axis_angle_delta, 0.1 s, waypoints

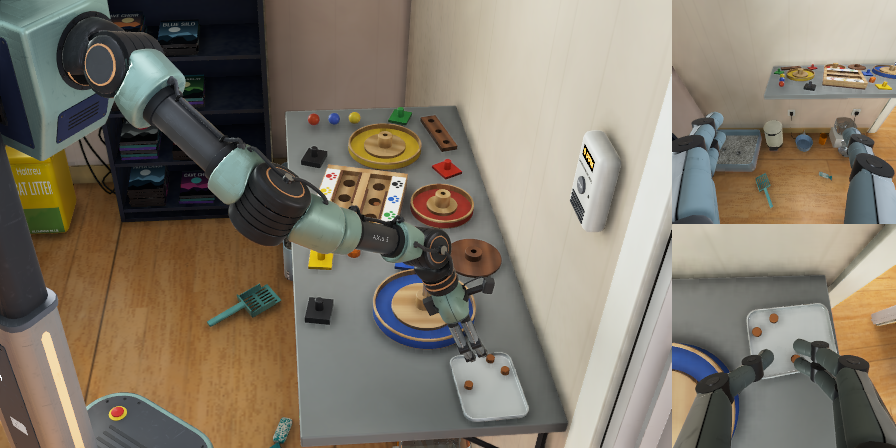R 300 -785 84, 13 -44 -89, -82 -55 15, 21, tips 0 -20 146, 12 18 147, -12 19 147. L 516 334 198, 61 -72 -34, -78 -62 -8, 126, tips 0 75 145, 12 -74 147, -12 -74 147. Base. Camera -709 -1155 1213, 65 43 -63, 56 -83 0

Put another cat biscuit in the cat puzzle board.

right position: -2.1 -1.2 -3.2; rotation: -0.62 0.41 -0.67 1.5; gripper: 2.1; thumb: 0.0 0.0 0.0; index: 0.0 0.0 0.0; middle: 0.0 0.0 0.0
left position: 0.0 0.1 0.0; rotation: -0.52 -0.84 0.18 0.1
base: 0.0 0.0 0.0
